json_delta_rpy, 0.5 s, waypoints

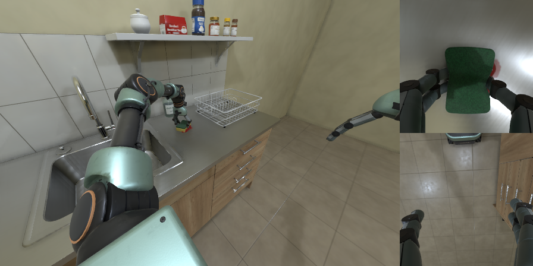R 612 4 246, 0 0 -100, 0 100 0, 126, tips 0 -75 146, 12 74 147, -12 74 147. L 488 725 25, 15 8 -98, 46 -89 0, 46, tips 0 34 145, 12 -29 147, -12 -29 147. Camera 109 72 472, 51 65 -57, 78 -62 0

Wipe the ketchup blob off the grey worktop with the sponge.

{"right": {"position": {"x": 0.3, "y": 0.2, "z": 0.0}, "rotation": {"roll": 0.1, "pitch": -0.1, "yaw": 0.0}}, "left": {"position": {"x": 4.5, "y": -13.1, "z": -1.6}, "rotation": {"roll": -0.1, "pitch": 0.0, "yaw": 0.0}, "grip": 0.24, "thumb": {"thumb_x": 0.0, "thumb_y": -4.2, "thumb_z": -0.7}, "index": {"index_x": 0.0, "index_y": 5.9, "index_z": -1.0}, "middle": {"middle_x": 0.0, "middle_y": 6.0, "middle_z": -1.0}}}
